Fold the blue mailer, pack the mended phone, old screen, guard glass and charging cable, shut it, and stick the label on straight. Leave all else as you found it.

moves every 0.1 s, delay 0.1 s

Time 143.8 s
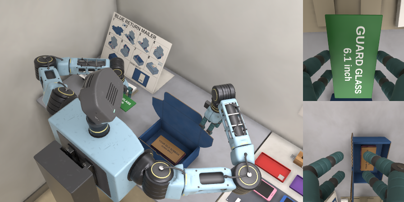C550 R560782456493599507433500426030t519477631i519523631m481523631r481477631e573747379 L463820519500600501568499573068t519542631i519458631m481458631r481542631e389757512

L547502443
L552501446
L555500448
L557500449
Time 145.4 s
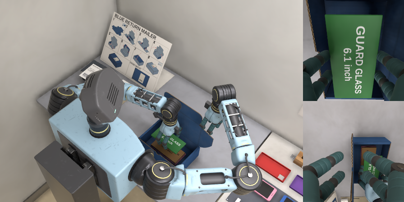C550 R560782456493599507433500426030t519477631i519523631m481523631r481477631e573747379 L519822467500600500567500574068t519542631i519458631m481458631r481542631e450773501

hold
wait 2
L498500500
L497500501
hold
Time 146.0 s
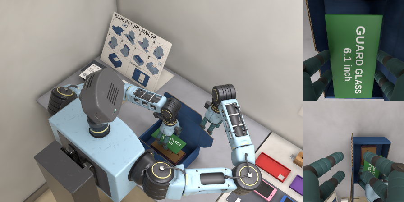C550 R560782456493599507433500426030t519477631i519523631m481523631r481477631e573747379 L519822467500600500567500574068t519542631i519458631m481458631r481542631e450773501

hold
hold
hold
L499514501
L500530502
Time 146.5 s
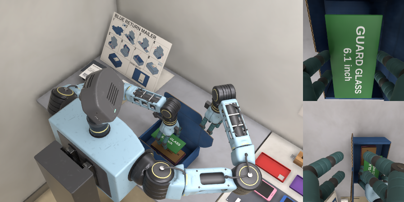C550 R560782456493599507433500426030t519477631i519523631m481523631r481477631e573747379 L518823467500600500567500574068t519542631i519458631m481458631r481542631e450773501

L500543502
L499546501
L499539500
L498528499
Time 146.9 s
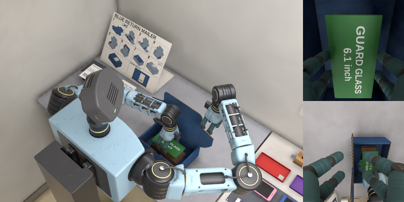C550 R560782456493599507433500426030t519477631i519523631m481523631r481477631e573747379 L519837468499600500567501574068t519542631i519458631m481458631r481542631e449777499

L498516499
hold
L499502500
hold
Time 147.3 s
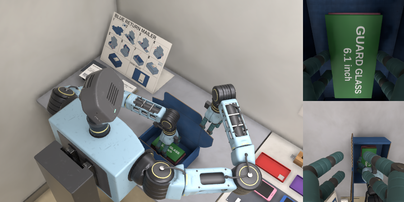C550 R560782456493599507433500426030t519477631i519523631m481523631r481477631e573747379 L519841468500600500567500574068t519542631i519458631m481458631r481542631e448779498

hold
Lt500493500i500511500m500510500r500490500
Lt500498500i500504500m500504500r500497500
L499499500t500501500i500499500m500499500r500501500
Lt500503500i500497500m500497500r500503500
Lt500505500i500495500m500495500r500505500
Lt500509500i500491500m500491500r500509500
Lt500507500i500493500m500493500r500507500
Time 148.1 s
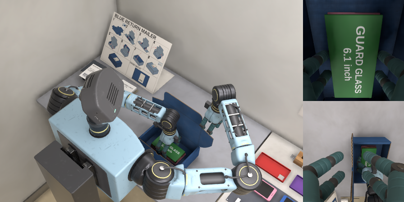C550 R560782456493599507433500426030t519477631i519523631m481523631r481477631e573747379 L519841468500600500567500574080t519548631i519452631m481452631r481547631e448779498

Lt500504500i500496500m500496500
Lr500501500
L499498500
L499495500
L499487500
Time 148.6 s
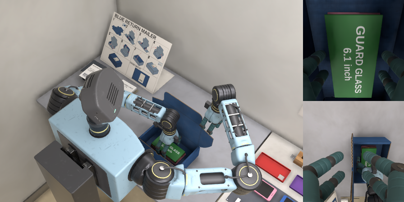C550 R560782456493599507433500426030t519477631i519523631m481523631r481477631e573747379 L519840468500600500567500574087t519552631i519448631m481448631r481552631e449779498

L497479500
L492467501
L486460503
L474460511501500500500
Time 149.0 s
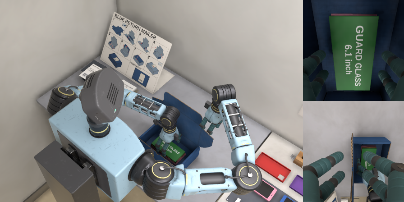C550 R560782456493599507433500426030t519477631i519523631m481523631r481477631e573747379 L518833468500600500567500574087t519552631i519448631m481448631r481551631e447776500

L463467521
L453477534
L446487544
L442493550
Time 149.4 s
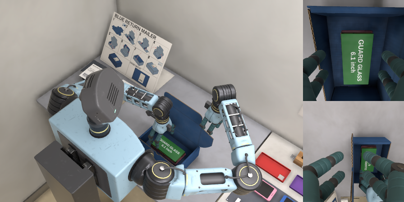C550 R560782456492599507433500426030t519477631i519523631m481523631r481477631e573747379 L507823475501600501567499574087t519552631i519448631m481448631r481551631e435773509

L440496552500499501500
L440496552
L442496554500499501500
L447497557500499501500
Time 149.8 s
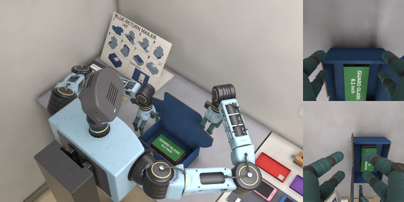C550 R560782456493599507433500426030t519477631i519523631m481523631r481477631e573747379 L488821491501600500567499574087t519552631i519448631m481448631r481551631e412768514

L454499561500498501500
L464501566500498501500
L471502570500498501500
L476503573500497501500
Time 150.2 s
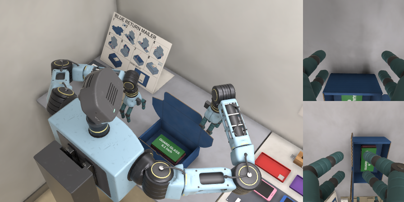C550 R559782456493599507433500426030t519477631i519523631m481523631r481477631e573747379 L474821511501600500566500576087t519552631i519448631m481448631r481552631e397761514

L479503574501497500500
L480503575501497500500
L480503575501497500500
L479503575501497500500e510495505
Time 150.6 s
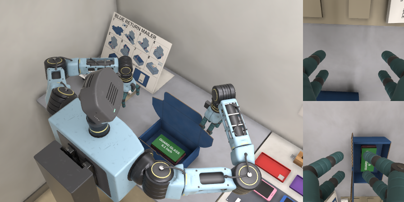C550 R560782456493599507433500426030t519477631i519523631m481523631r481477631e573747379 L468823535500600499563501577087t519552631i519448631m481448631r481552631e394759514

L480503574502497500500
L481503572502497500500
L482503567502497500500
L485502553
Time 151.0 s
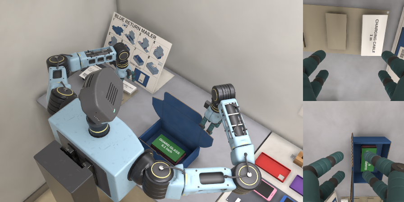C550 R560782456493599507433500426030t519477631i519523631m481523631r481477631e573747379 L461824559500600499561501579087t519552631i519448631m481448631r481552631e400758516

L489501538
L494500521
hold
hold
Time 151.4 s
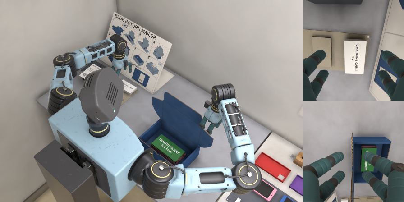C550 R560782456493599507433500426030t519477631i519523631m481523631r481477631e573747379 L458824572501600499560500580087t519552631i519448631m481448631r481552631e405758517

hold
L500500499
hold
hold
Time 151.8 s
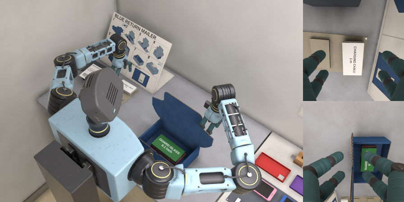C550 R560782456493599507433500426030t519477631i519523631m481523631r481477631e573747379 L458825572500600500560499580087t519552631i519448631m481448631r481552631e405758517

L507511492t500494500i500505500m500505500r500495500
L515522486
L520530482t500494500i500505500m500505500r500495500
L520532483500501501500t500495500i500505500m500505500r500495500
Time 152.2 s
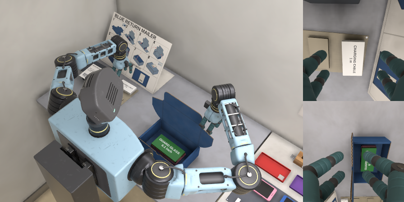C550 R559782456493599507433500426030t519477631i519523631m481523631r481477631e573747379 L460829570500600500560500580079t519547631i519452631m481452631r481548631e407761517

L514530487t500499500i500501500m500501500r500499500
L507527492t500495500i500506500m500506500r500494500
L502525496t500499500i500503500m500503500r500497500
L500522498t500496500i500506500m500506500r500494500
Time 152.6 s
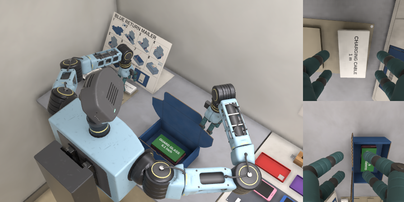C550 R560782456493599507433500426030t519477631i519523631m481523631r481477631e573747379 L465839567499600500560501580071t519543631i519456631m481456631r481544631e411765516

L499515499t500501500i500501500m500501500r500499500
L499508499
Lt500501500
Li500499500m500499500r500501500
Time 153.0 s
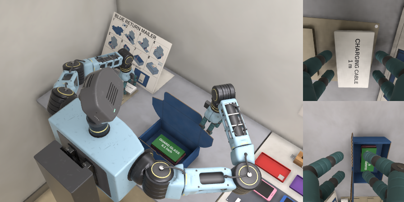C550 R560782456493599507433500426030t519477631i519523631m481523631r481477631e573747379 L465844567499600500560500580068t519543631i519458631m481459631r481541631e413766515

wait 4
R499499499 L500499498
hold
L500499498
hold
hold
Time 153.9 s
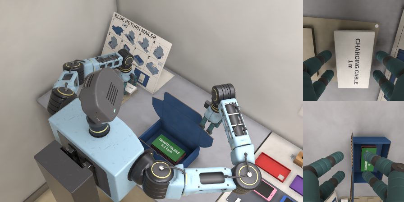C550 R559782456493599507433500426030t519477631i519523631m481523631r481477631e573747379 L465844566499600500560500580068t519543631i519458631m481458631r481542631e412766515

Lt500495500i500505500m500505500r500495500
hold
Lt500495500i500505500m500505500r500495500
Lt500495500i500505500m500505500r500495500
Lt500495500i500505500m500505500r500495500
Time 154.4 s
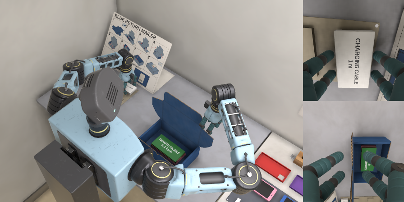C550 R559782456493599507433500426030t519477631i519523631m481523631r481477631e573747379 L465844566499600500560500580058t519537631i519463631m481463631r481537631e412766515

Lt500495500i500505500m500505500r500495500
Lt500495500i500505500m500505500r500495500
Lt500499500i500502500m500502500r500498500
Lt500496499i500507499m500507499r500493499
Lt500492499i500513498m500513498r500488498
Lt500491498i500515497m500515497r500486497
hold
L500497499t500492499
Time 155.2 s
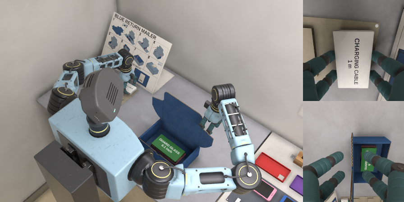C550 R559782456493599507433500426030t519477631i519523631m481523631r481477631e573747379 L465844566499600500560500580050t519533630i519467631m481467631r481533631e412766515

L500494499r500487498
L500488498500500499500m500513498
L500481497
L501475492
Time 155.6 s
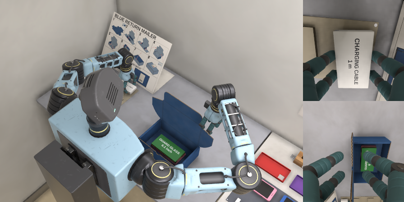C550 R560782456493599507433500426030t519477631i519523631m481523631r481477631e573747379 L465841566500600500560500580050t519533631i519467631m481467631r481533631e411765515

L503469485499501500500
L504469472499501500500
L504471457499502500500e475488500
L503476444e470488498
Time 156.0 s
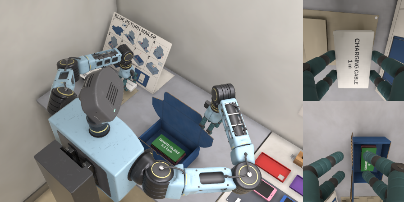C550 R559782456493599507433500426030t519477631i519523631m481523631r481477631e573747379 L467831559501600500561499579050t519533631i519467631m481467631r481533631e404762516

L500481434499502500500
L499484428499503500500
L499486425
L499486425499503500500
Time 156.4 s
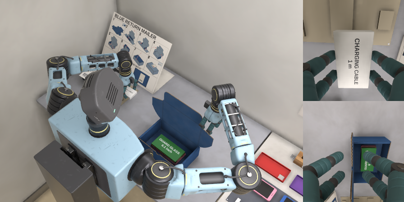C550 R559781456493599507433500426030t519477631i519523631m481523631r481477631e573747379 L467826538501600501563499578050t519533631i519467631m481467631r481533631e394759514

L500486426498503501500
L505488428498503501500
L513490431
L525493436499502500500
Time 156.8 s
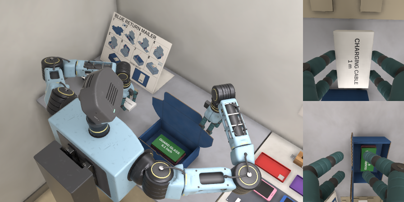C550 R559781456493599507433500426030t519477631i519523631m481523631r481477631e573747379 L469822515500600501565499576050t519533631i519467631m481467631r481533631e392759513

L538496442
L548499447499501500500
L553500449
L555501450
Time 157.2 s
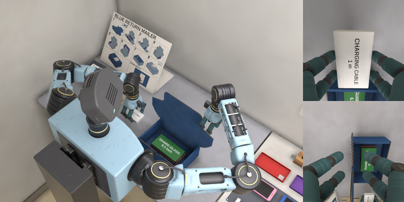C550 R560782456493599507433500426030t519477631i519523631m481523631r481477631e573747379 L482821498500600500566500575050t519533631i519467631m481467631r481533631e408766515

L556500450
L556500451500501499500
L555500451e568509482
L554500453500501499500
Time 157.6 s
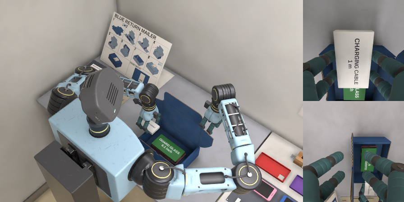C550 R560782456493599507433500426030t519477631i519523631m481523631r481477631e573747379 L501821482500600500566500575050t519533631i519467631m481467631r481533631e430771511

L551501454
L544500460
L534500469
L521500480
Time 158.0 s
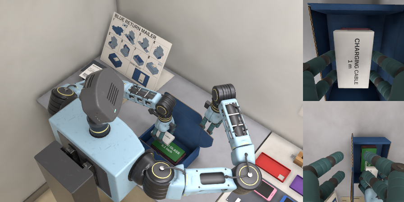C550 R560782456493599507433500426030t519477631i519523631m481523631r481477631e573747379 L516822469499600500567501574050t519533631i519467631m481467631r481533631e448772503

L510500490
hold
hold
L499499500
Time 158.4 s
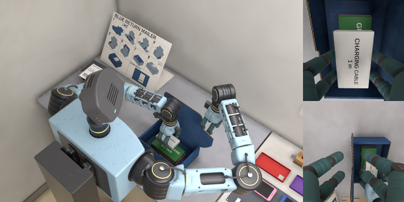C550 R560782456493599507433500426030t519477631i519523631m481523631r481477631e573747379 L519822467500600500567500574050t519533631i519467631m481467631r481533631e450772501

hold
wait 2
L498500501
hold
hold
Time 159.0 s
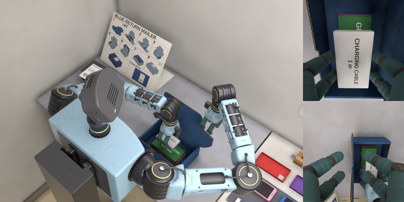C550 R560782456493599507433500426030t519477631i519523631m481523631r481477631e573747379 L519822467500600500567500574050t519533631i519467631m481467631r481533631e450772501

hold
L498512501
L498525502
L498536502
L498537502
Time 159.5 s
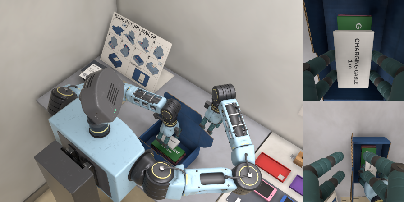C550 R560782456493599507433500426030t519477631i519523631m481523631r481477631e573747379 L519827467500600500567500574050t519533631i519467631m481467631r481533631e449774500

L498531501
L498523500
L498513499
hold
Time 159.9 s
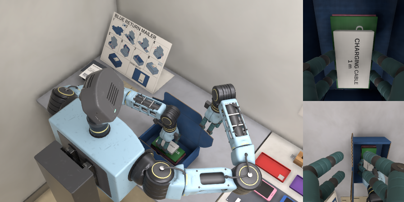C550 R560782456493599507433500426030t519477631i519523631m481523631r481477631e573747379 L519836468500600500567500574050t519533631i519467631m481467631r481533631e449777499

L499502500
hold
hold
hold
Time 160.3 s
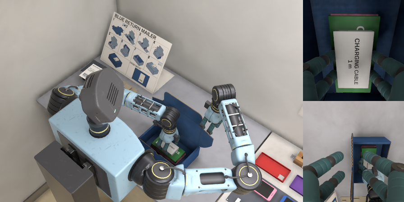C550 R560782456493599507433500426030t519477631i519523631m481523631r481477631e573747379 L519838468500600500567500574050t519533631i519467631m481467631r481533631e449777499

Lt500496499i500507499m500507499r500493499
L499498499501501500500t500500501i500499500m500500499r500499500
Lt500502500i500498500m500498500r500502500
L499496499t500504500i500496500m500496500r500504500
L499490500t500508500i500493500m500493501r500508500
L499483500i500493500m500493500r500508500
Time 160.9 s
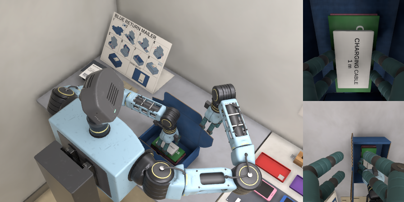C550 R560782456493599507433500426030t519477631i519523631m481523631r481477631e573747379 L519837467500600501568500574056t519536631i519464631m481464631r481536631e449777499

L496473500i500495500m500495500r500505500
L492467499t500501500i500498500m500498500
L488467498
L487473498
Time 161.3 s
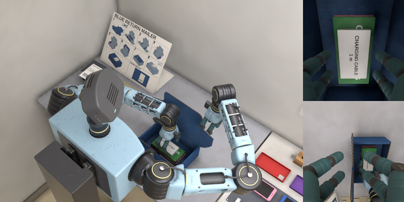C550 R560782456493599507433500426030t519477631i519523631m481523631r481477631e573747379 L518829467500600501568499574067t519542631i519458631m481458631r481542631e448774501

L490483499
hold
L497497500
hold
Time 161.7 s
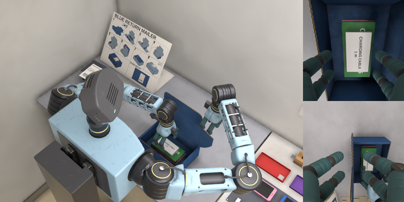C550 R560782456493599507433500426030t519477631i519523631m481523631r481477631e573747379 L515823467500600501568499574067t519542631i519458631m481458631r481542631e447773503

hold
L495494502t500494500i500506500m500506500r500494500
L490488506499500499500t500488500i500512500m500512500r500488500
L482476513t500488500i500512500r500488500
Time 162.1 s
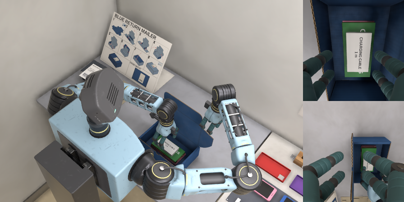C550 R560782456493599507433500426030t519477631i519523631m481523631r481477631e573747379 L514822468500600500567499574057t519536631i519463631m481463631r481537631e447773503

L475466518498500498500t500488500i500512500m500512500r500488500
L469457523498500498500t500488500i500512500m500512500r500488500
L465453526497500498500t500495500i500505500m500506500r500495500e465476526
L463450528497500498500t500496499i500507499m500507499r500493499e462468527
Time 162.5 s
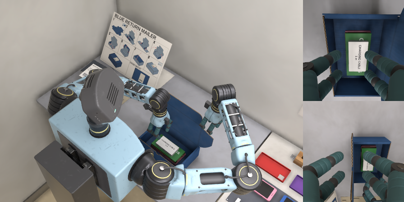C550 R560782456493599507433500426030t519477631i519523631m481523631r481477631e573747379 L506810474503600498567499574030t519522631i519476631m481476631r481524631e437769510

L463450529497500498500t500497500i500505500m500505500r500495500
L469451531497500498500t500497499i500504499m500505499r500496499
L478455535t500494499i500508498m500508498r500492498e470470514
L494461541498500499500t500499500i500502500m500502500r500498500e481468511
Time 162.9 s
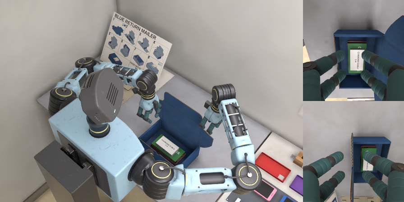C550 R560781456493599507433500426030t519477631i519523631m481523631r481477631e573747379 L496794484506600495567499574022t519519630i519481630m481481631r481519630e425759517

L508467547t500497500i500506499m500506499r500494499
L519472549498500499500t500502501i500498501m500498501r500502501
L523476548
L520482539
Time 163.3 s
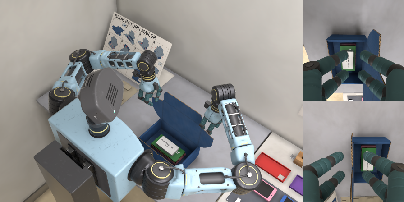C550 R560782456493599507433500426030t519477631i519523631m481523631r481477631e573747379 L500785499507599493567501574020t519519631i519483630m481483631r481517630e424751519

L514487528
L508492515
L503496507
hold
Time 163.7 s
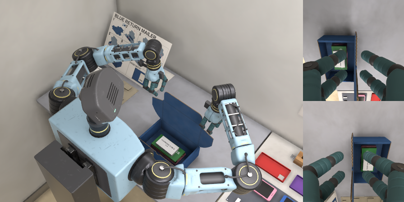C550 R560782456493599507433500426030t519477631i519523631m481523631r481477631e573747379 L504781507507599493567501574022t519519631i519481631m481481631r481519631e427749519

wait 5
L499500498
hold
hold
hold
R498511502t500505500i500495500m500495500r500505500 L501511500t500496500i500504500m500503500r500496500
